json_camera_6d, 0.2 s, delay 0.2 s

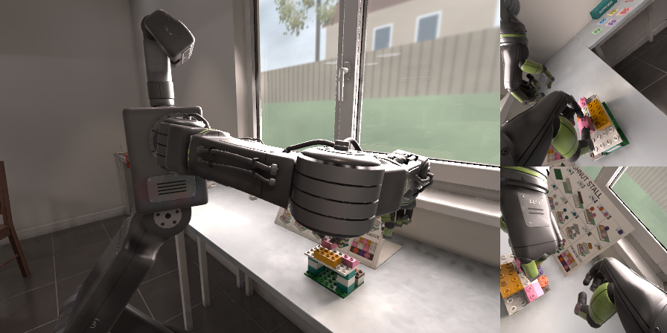R 337 172 643, 3 97 22, 41 -22 89, 5, tips 18 32 106, 18 62 108, 6 43 74, -10 40 66, -21 39 60. L 215 206 709, 3 97 22, -62 -15 77, 11, tips 17 -29 107, 18 -64 108, 7 -45 62, -10 -43 56, -22 -42 51. Base. Camera 1234, -3 -97 -22
{"right": {"position": [0.337, 0.172, 0.643], "rotation": [-0.911, -0.065, 0.407, 0.411, -0.217, 0.886], "gripper": 0.005, "thumb": [0.018, 0.032, 0.106], "index": [0.018, 0.062, 0.108], "middle": [0.006, 0.043, 0.074], "ring": [-0.010, 0.040, 0.066], "little": [-0.021, 0.039, 0.060]}, "left": {"position": [0.215, 0.206, 0.709], "rotation": [-0.780, 0.165, -0.604, -0.625, -0.153, 0.766], "gripper": 0.011, "thumb": [0.017, -0.029, 0.107], "index": [0.018, -0.064, 0.108], "middle": [0.007, -0.045, 0.062], "ring": [-0.010, -0.043, 0.056], "little": [-0.022, -0.042, 0.051]}, "base": [0.000, 0.000, 0.000]}

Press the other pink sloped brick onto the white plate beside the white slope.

{"right": {"position": [0.337, 0.172, 0.643], "rotation": [-0.911, -0.065, 0.407, 0.411, -0.217, 0.886], "gripper": 0.006, "thumb": [0.018, 0.032, 0.106], "index": [0.018, 0.062, 0.107], "middle": [0.006, 0.044, 0.074], "ring": [-0.010, 0.040, 0.066], "little": [-0.021, 0.039, 0.060]}, "left": {"position": [0.215, 0.223, 0.710], "rotation": [-0.779, 0.169, -0.604, -0.626, -0.152, 0.765], "gripper": 0.000, "thumb": [0.018, -0.034, 0.104], "index": [0.018, -0.058, 0.105], "middle": [0.007, -0.045, 0.063], "ring": [-0.010, -0.044, 0.055], "little": [-0.021, -0.042, 0.051]}, "base": [0.000, 0.000, 0.000]}
